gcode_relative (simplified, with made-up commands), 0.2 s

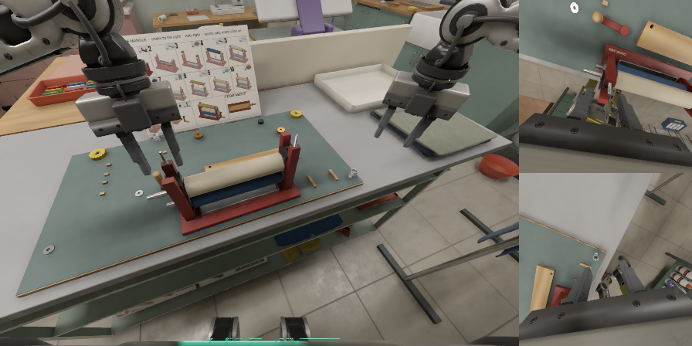R 450 -302 1041, 0 0 -100, -55 -84 0, 50. L 342 170 1070, -21 -8 -97, 41 -91 -1, 43. Base. Head 0 50. Camera 117 0 1310, 64 0 -77, 0 -100 0

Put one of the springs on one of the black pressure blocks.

T1 G91 G1 X16.1 Y14.6 Z-39.6 A-0.1 B0.2 C12.3 S50.0
T2 G91 G1 X23.0 Y18.6 Z31.0 A3.1 B-3.9 C10.6 S43.0
